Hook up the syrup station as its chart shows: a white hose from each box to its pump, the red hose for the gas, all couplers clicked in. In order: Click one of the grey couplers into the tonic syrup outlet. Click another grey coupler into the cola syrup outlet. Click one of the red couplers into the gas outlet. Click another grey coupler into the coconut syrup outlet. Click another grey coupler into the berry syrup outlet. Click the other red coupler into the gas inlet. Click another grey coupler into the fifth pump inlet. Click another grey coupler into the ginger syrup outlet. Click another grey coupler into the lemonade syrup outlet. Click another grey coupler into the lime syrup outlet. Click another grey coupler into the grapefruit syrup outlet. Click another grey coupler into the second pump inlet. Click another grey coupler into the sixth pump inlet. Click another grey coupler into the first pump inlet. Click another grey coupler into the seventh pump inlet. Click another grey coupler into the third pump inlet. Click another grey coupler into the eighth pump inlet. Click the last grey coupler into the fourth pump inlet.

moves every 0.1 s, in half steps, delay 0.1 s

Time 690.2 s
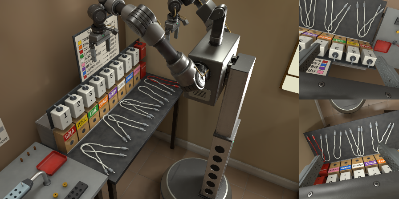C539 R531686612500600500453500411110e557620669 L438678554500600500453500412110e489615517

hold
B498500494
B492500482
B486500469
L507496503 B486500468
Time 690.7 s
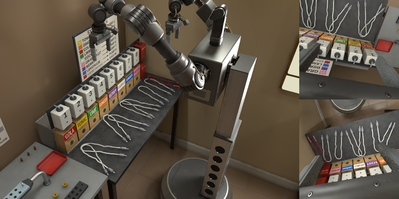C539 R535687613500600500450500414110e564620669 L439679559501600500449500414110e489615520

B491500479
L504498499
hold
hold
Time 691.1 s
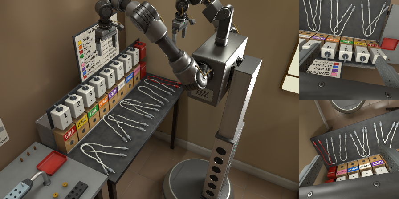C539 R541686614499600500446500416110e570620669 L443677565500600500446500416110e490615524

hold
hold
hold
hold
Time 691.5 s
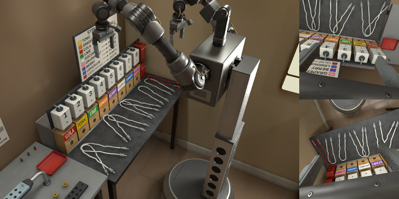C539 R540686614500600500447500415110e570620669 L442678564500600500446500416110e490615523

hold
hold
hold
hold
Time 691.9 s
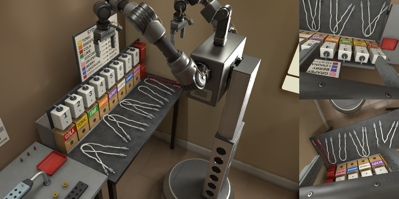C539 R539686614500600500447500415110e570620669 L441678564500600500446500416110e490615523

R500518514500506500460e510500511 L503512493500500500460e498500484
R496540531500516500460e519500521 L504530485500500500460e493504467
R488566544498540498460e526500528 L500558470498500498460e480516446
R483578549498566498460e526502528 L496582458497502496460e466530436
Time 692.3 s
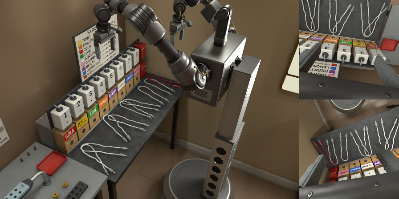C539 R539691617500600500441500419088e571620671 L442682562500600500446500416098e489616520

R482578545498588498460e511514531 L494600448497502494460e458542435
R485570539500598500462e492528529 L496608444497502492460
R491562532502602502500e479536525 L498608444495502491467
R494560529506604501500e474534518 L498608444492502487500e450560465
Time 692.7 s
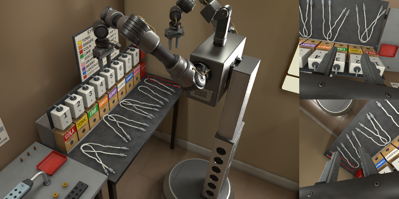C539 R536707626501600499404500471028e572624677 L441703551505600497445500416033e481625507

R494560529506604501500e470534513 L498606446490502487500
R492562527508604499500e467534509 L498608444490504487500
R490562528506602499500e467540511 L498608444490504487500
R492562525506602499500e470542513 L497608442492504487500
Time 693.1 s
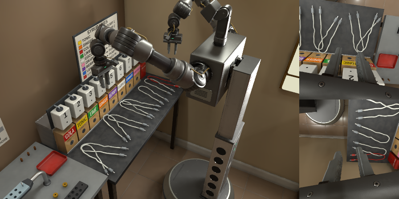C539 R534717631502600503404501529028e568629679 L441720542512599491444500417029e474633503

R494562525502602500500e475546522 L497608442492502487500
R496562525500604502500e480550527 L497608442490502487500
R494562525497602505500e489552534 L498606444490502485500
R494564525497602508500 L498606444490504485500
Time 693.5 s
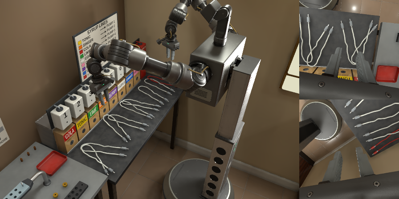C539 R533730636503600502450500587028e562640684 L440743530522596484442500418029e465649501

R493564523496602513500 L498608444490504487500
R495562521499600518500 L498608444490504487500
R495560521501600522500 L499608441490504487500
R495560519505600523500e477534497 L499606441488502486500
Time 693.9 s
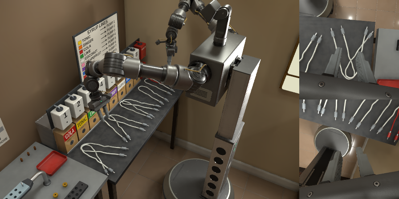C539 R531742640493600501513500599028e561650690 L440764519531592478440501420029e459664503

R493560519510600525500e459516468 L497606442488502488500
R493562519514598524500e442498436 L496606444488504488500
R493560519520600523500e422504412 L496608444490504487500
R495562519521600519500e417502389 L498610444490504487500
